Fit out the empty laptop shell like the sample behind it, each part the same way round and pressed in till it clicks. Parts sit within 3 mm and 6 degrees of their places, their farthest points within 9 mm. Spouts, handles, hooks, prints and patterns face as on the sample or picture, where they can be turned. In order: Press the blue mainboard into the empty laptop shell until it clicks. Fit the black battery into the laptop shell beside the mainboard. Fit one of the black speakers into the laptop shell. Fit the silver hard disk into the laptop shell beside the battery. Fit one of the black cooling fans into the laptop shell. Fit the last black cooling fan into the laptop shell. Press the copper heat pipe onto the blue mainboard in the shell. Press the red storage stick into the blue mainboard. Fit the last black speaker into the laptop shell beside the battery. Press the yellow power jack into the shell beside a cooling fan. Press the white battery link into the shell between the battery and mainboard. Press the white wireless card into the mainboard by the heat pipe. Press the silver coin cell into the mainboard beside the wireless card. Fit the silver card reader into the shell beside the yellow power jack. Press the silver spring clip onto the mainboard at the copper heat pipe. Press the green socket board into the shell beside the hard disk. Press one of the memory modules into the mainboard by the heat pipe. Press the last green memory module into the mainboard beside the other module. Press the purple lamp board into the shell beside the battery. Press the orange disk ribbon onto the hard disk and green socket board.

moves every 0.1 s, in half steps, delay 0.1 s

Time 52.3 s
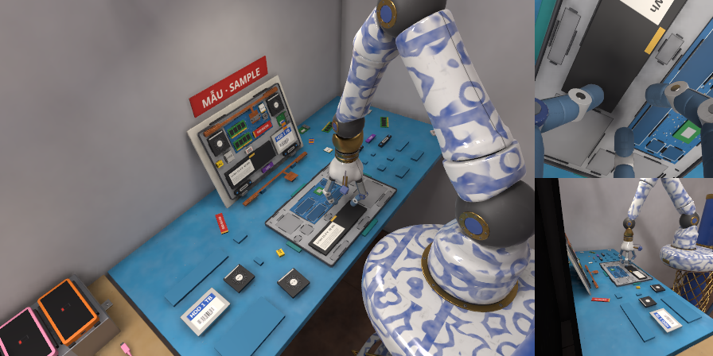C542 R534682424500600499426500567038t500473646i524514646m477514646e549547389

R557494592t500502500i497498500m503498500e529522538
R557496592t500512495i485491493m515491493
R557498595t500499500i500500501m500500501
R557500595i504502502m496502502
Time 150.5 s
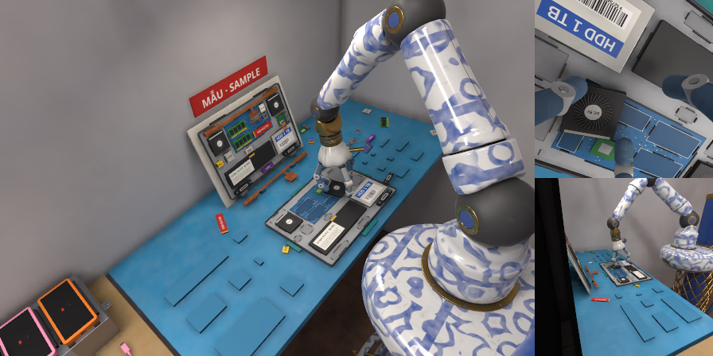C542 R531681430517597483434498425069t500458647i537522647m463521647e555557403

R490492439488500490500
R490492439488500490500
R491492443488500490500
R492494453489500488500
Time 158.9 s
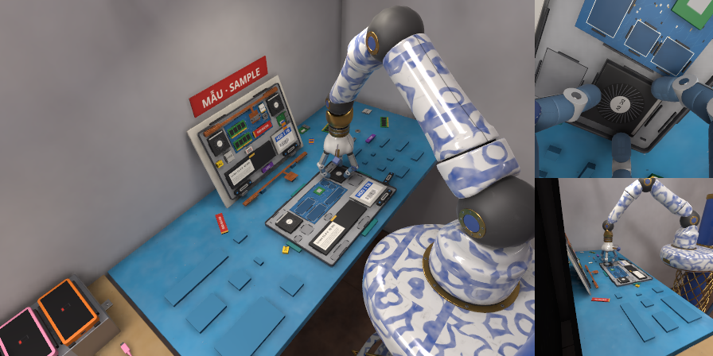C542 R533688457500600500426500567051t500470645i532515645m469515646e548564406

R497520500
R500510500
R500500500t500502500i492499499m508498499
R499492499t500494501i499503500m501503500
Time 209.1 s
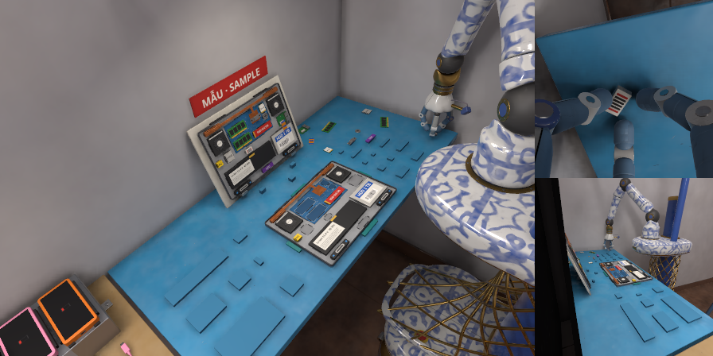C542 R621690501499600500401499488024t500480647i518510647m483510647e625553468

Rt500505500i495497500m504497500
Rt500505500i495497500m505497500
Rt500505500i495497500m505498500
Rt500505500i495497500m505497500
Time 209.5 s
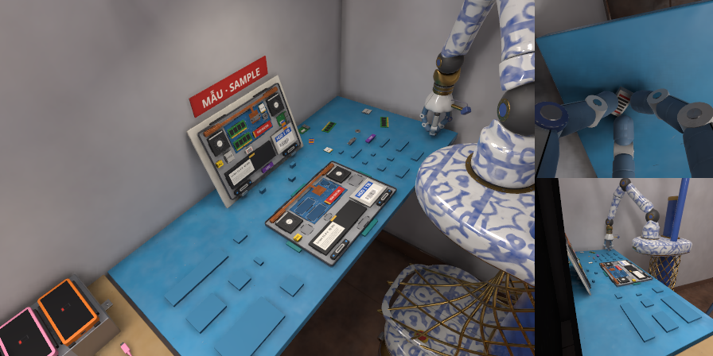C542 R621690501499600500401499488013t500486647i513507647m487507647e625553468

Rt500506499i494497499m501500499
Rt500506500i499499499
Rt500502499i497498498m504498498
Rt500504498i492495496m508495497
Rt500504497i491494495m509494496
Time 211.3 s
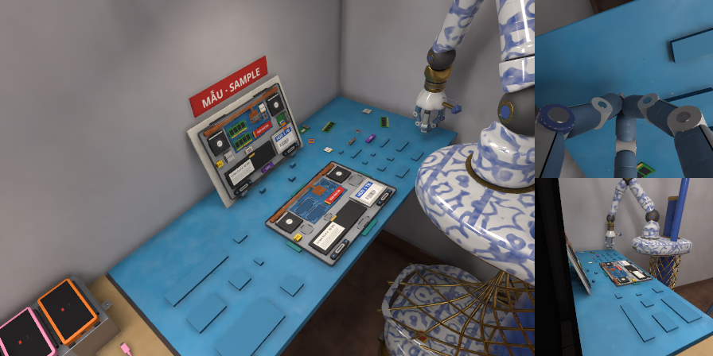C542 R608681490500600500400500502002t500490647i506503646m492507646e617544459

R420494433499518501500m504496498
R420496433500518500500t500505497m504495497
R420496433500516500500i497498498
R418496437499516501500
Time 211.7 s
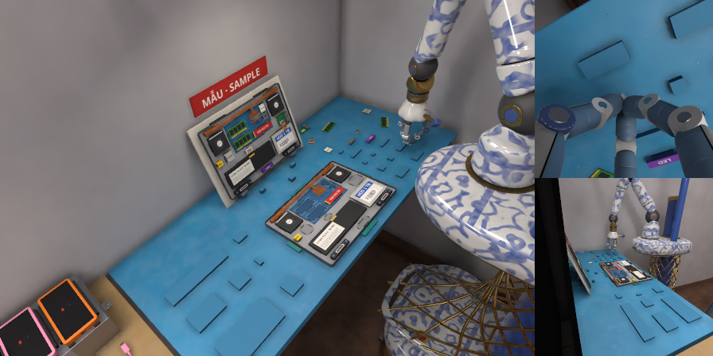C542 R591680476501600500401501515002t500490647i506503645m492507646e603541451

R416496441499518501500e443496455
R416498438499518501500e441498451
R418498431499516501500
R423500427499516501500
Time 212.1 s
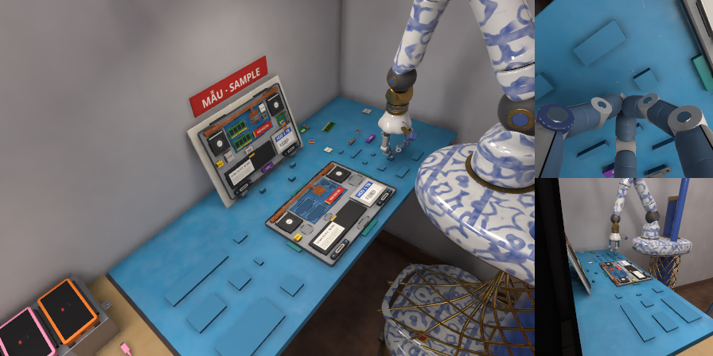C542 R573679462501600500404501528002t500490647i506503645m492507646e590540440

R427500426500518503500
R425502427501518501500
R422502430500516500500
R421502431499516501500
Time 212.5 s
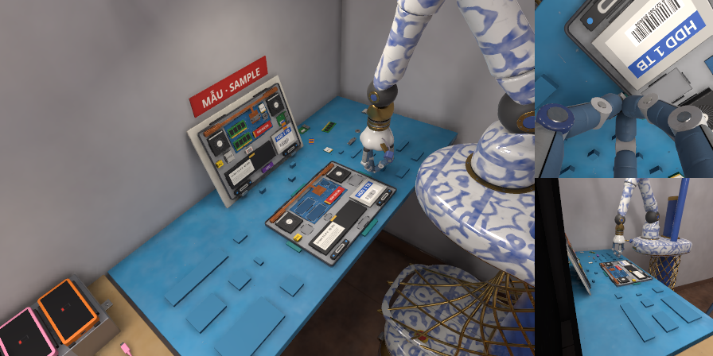C542 R556679446501600501409501541002t500490647i506503645m492507646e579540427

R422504433499518501500
R421504431499518501500
R421504431499516501500
R422506433499516501500
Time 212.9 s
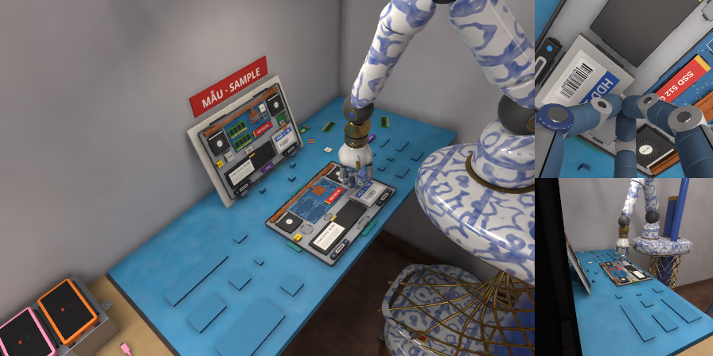C542 R539680431501600500415501553002t500490647i506503645m492507646e570544415

R424510434499518501500
R433512445499518501500
R448514455500516500500
R465514470501512501500
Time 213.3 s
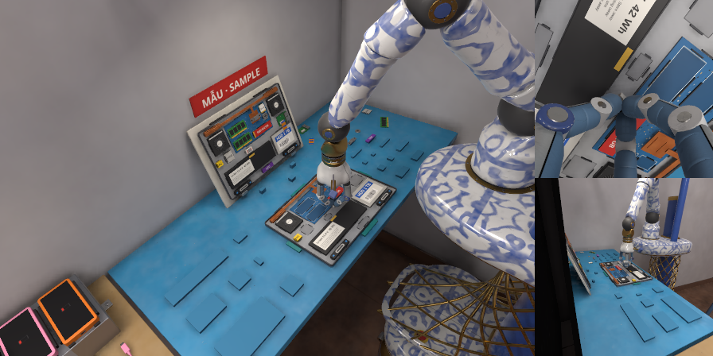C542 R524683418501600500423501563002t500490647i506503645m492507646e563549403

R477510481500508503500
R490504492
R499500499
hold
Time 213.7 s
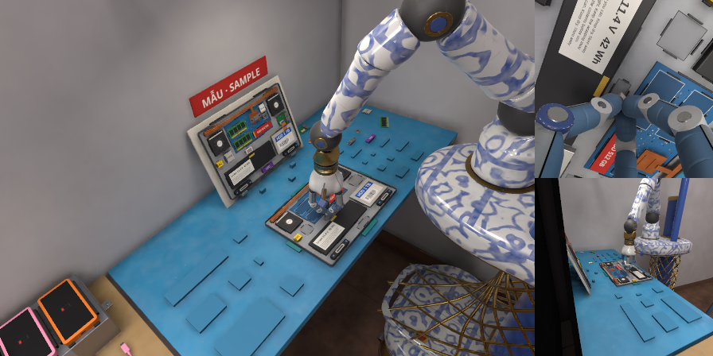C542 R520685414501600500426501567002t500490647i506503645m492507646e560553399

hold
R497506500
R497512500
R497512500
R499510501
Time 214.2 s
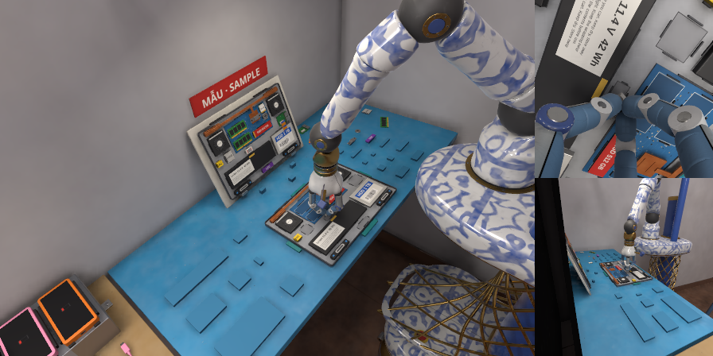C542 R519686414501600500426501567002t500490647i506503645m492507646e559554400

R499506501
R500504500
Rt500503498i499500499m502497498
Rt500498499i504503500m497499499
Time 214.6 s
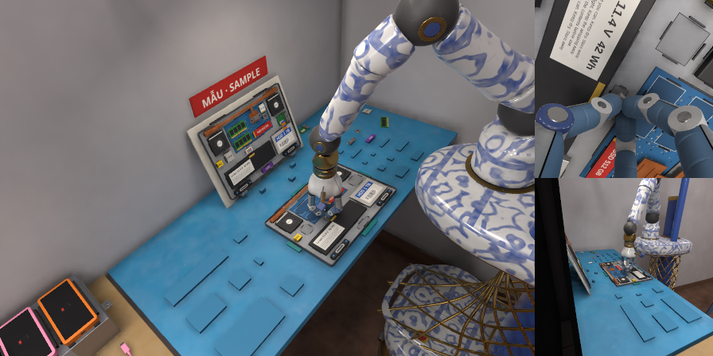C542 R519687414501600500426500567002t500490647i506503645m492507646e558555400

Rt500495500i507505501m494501500
Rt500494501i507504502m494501501
Rt500496501
R500498500
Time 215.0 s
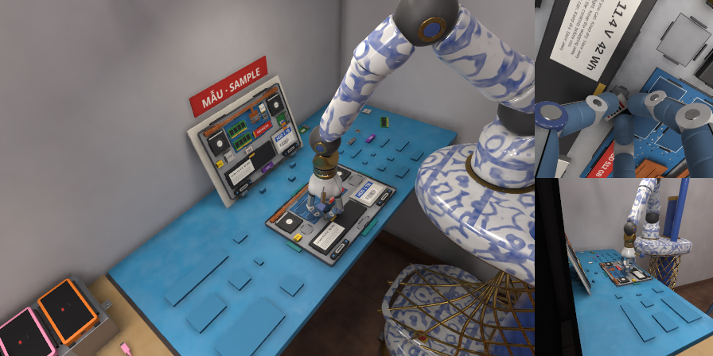C542 R519688414501600500426500567012t500485646i512507646m488507646e558555400

hold
R500496500
R504494499
R510494496
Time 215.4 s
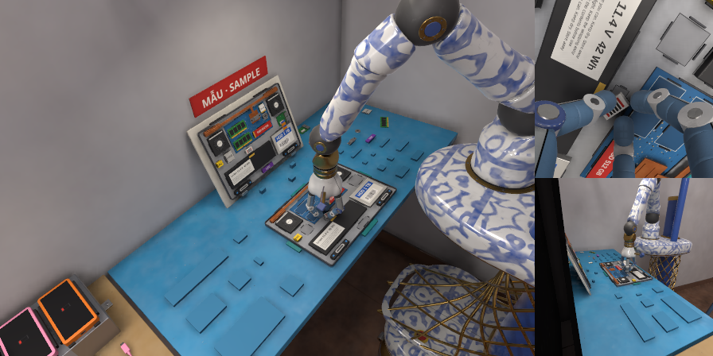C542 R519687414501600500426500567015t500484647i513507647m486508647e558555400

hold
hold
hold
R500494500
R501486501t500498500i502502500m498501500
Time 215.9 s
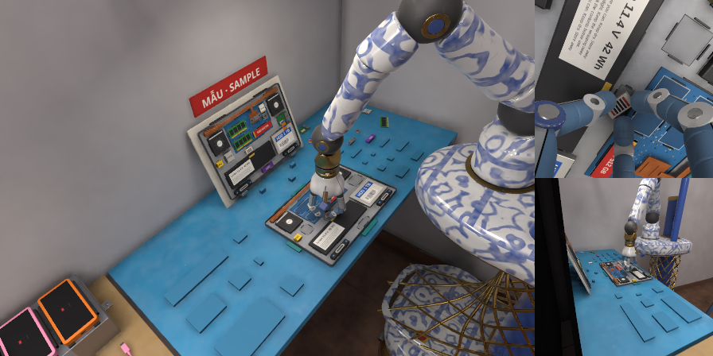C542 R520687414500600500426500567015t500484647i513507647m486508647e559554400

R501484501500502503500t500496500i504503500m496502500
R500486503498504507500
R500488506497508511500
R502492509498510513500i501500500
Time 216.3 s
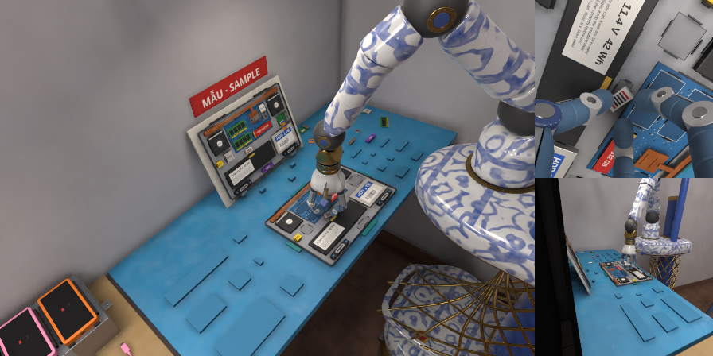C542 R520684414498600499427499568022t500481647i516510647m484509646e561551400

R503492506498510513500
R501492504500506508500
hold
R500498500
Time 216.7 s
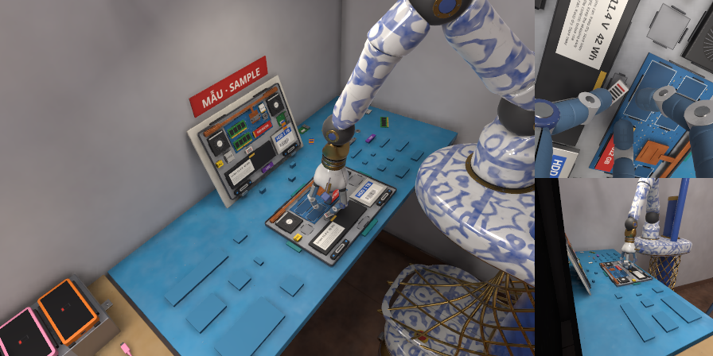C542 R520682415489599499432494573024t500480647i517510647m483510647e564548404

hold
hold
R500500500500508503500t500503500i497498500m503499500
R501502499501516501500t500506500i495497500m504498500
R501502499501526501500t500505500m504498500
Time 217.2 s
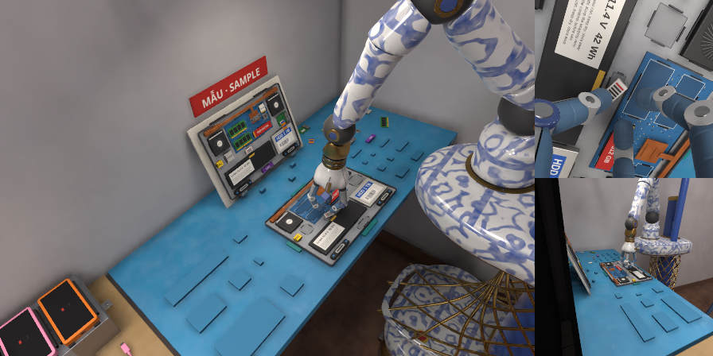C542 R520682415489599499433493574023t500480647i517510647m483510647e565548404

R503504497504534502500t500506498i493496497m507496497
R504506499506536503500t500501500i499500500m502499500
R504506496506538503500
R503506497504538502500i502501501
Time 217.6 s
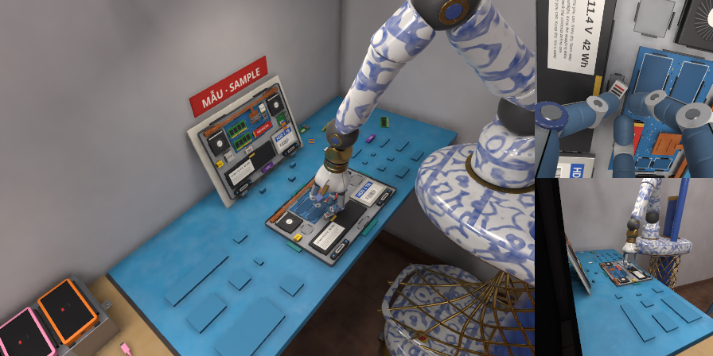C542 R521683415488599504452490587009t500487646i511506646m489506645e564549398

R503506497506538500500
R503506497506538500500
R504504496506536500500
R506504497506536500500e501522439
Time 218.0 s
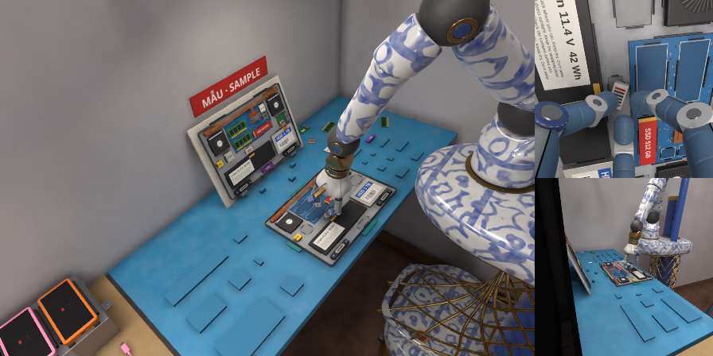C542 R522684415489599512480486597013t500486647i512507647m487507647e564551387

R503504497506536500500
R500504497504528499500
R500502500503518500500
hold
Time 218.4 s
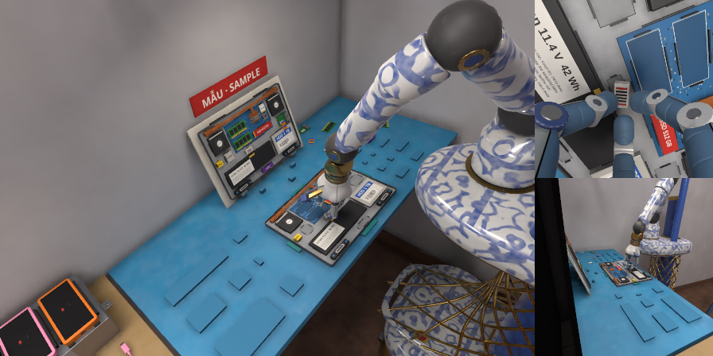C542 R522685414493598517505483598013t500486647i512507647m487507647e564556376

hold
hold
R501504499500500497500
R501508499
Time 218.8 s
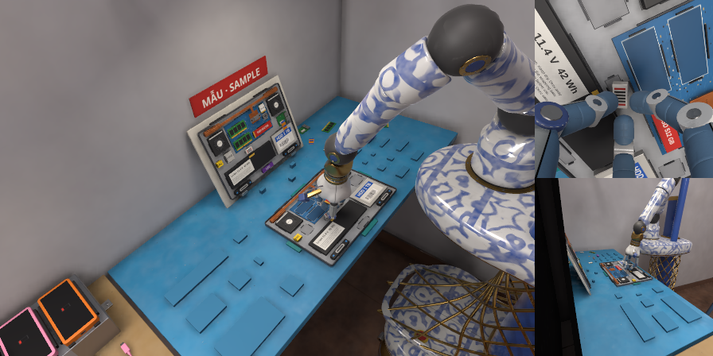C542 R522685415494598518508482598013t500486647i512507647m487507647e564557375

R500508497
R500508500
R500506503
R500504503
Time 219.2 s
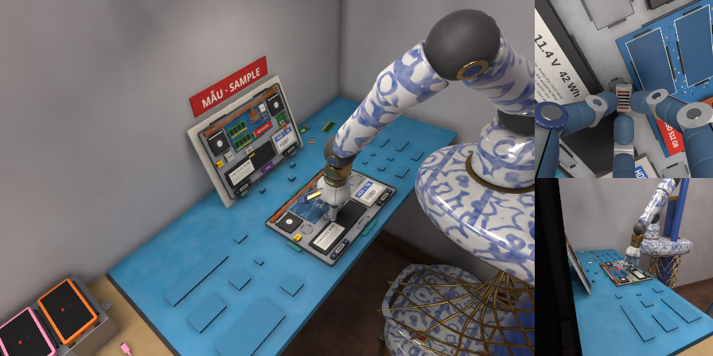C542 R523687414495598518508482598012t500486647i512507647m487507647e563558374

R500504500t500499500
R500504500
hold
hold
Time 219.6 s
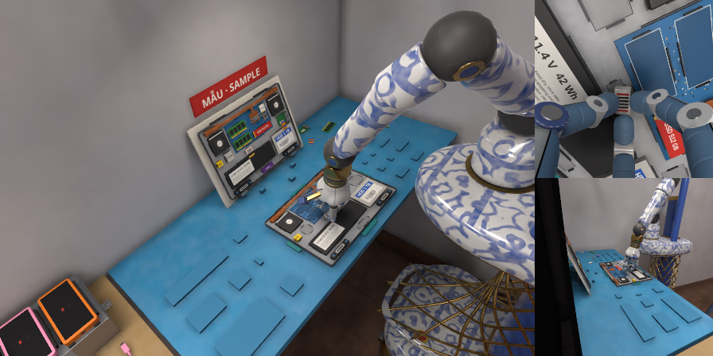C542 R522688414495598518508482598012t500487646i512507647m487507647e562559375

Rt500501501i497499500m502499500
Rt500504501i495498500m504497500
Ri495497500m504497500
Rt500505500i495497500m500500499
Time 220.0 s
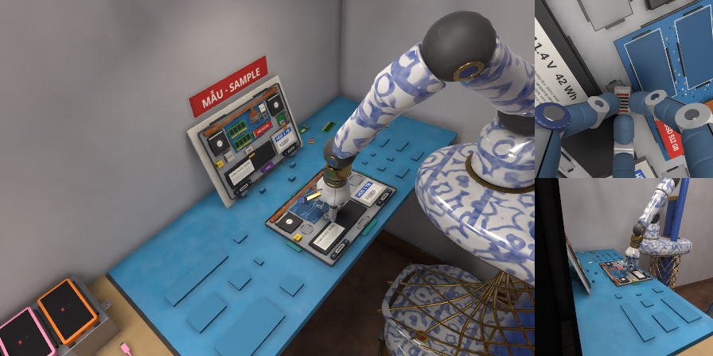C542 R522688414495598518508482598009t500488647i511506647m489507647e562559375

Rt500502498i497498498m503498498
R500502500t500505497i494496496m507496496
hold
Rt500504498m505497498
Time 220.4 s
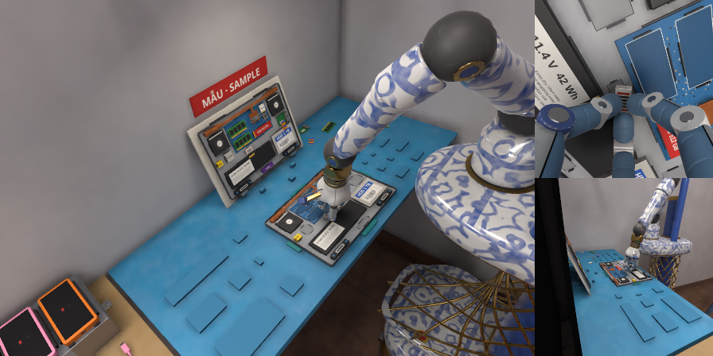C542 R522688414495598518508482598006t500490647i509506647m490505646e562559375

hold
hold
R500498500m505497497
R500496500
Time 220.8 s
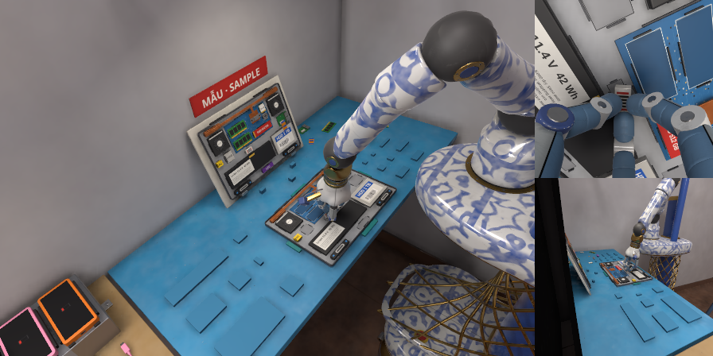C542 R523688414495598518508482598005t500489647i509506647m491505646e562559375

R500490500
R500486500
R500488503497494497500
R498492504493488495500t500503499
